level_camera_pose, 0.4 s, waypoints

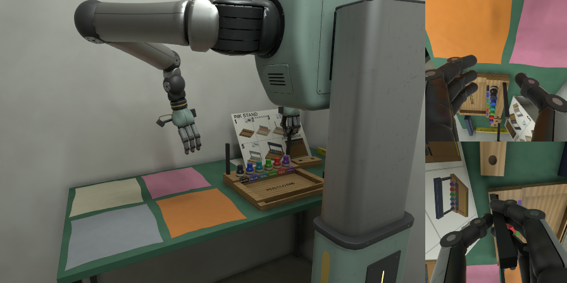R 351 307 1237, 2 100 -4, 41 -5 -91, 9, tips 0 -12 144, 23 1 144, 0 15 147, -23 -3 144. L -99 277 975, 16 98 7, -41 0 91, 54, tips 0 37 145, 23 -35 147, 0 -35 146, -23 -35 146. Base. Camera 490, -1 26 97, 100 3 0
R588577559502600496541495409009t500500500i500500500m500500500r500500500 L475569494516598507459500591054t500500500i500500500m500500500r500500500 B500500500

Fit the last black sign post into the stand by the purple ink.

R584581557502600496542496409000t500507497m500486495
